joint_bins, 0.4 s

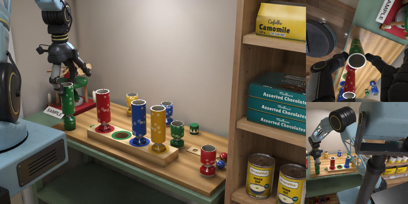R joints -38 34 -12 108 9 38 11, 623 308 194, 3 0 -100, 98 18 3, 46, tips 0 -36 176, 30 124 157, 0 33 178, -30 124 157. Torso joints 549. Camera -440 -733 717, 79 49 -38, 52 -85 -1

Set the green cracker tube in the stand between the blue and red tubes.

128 126 127 128 127 130 129 48 128 131 127 128 124 132 128 122 126 128 124 132 128
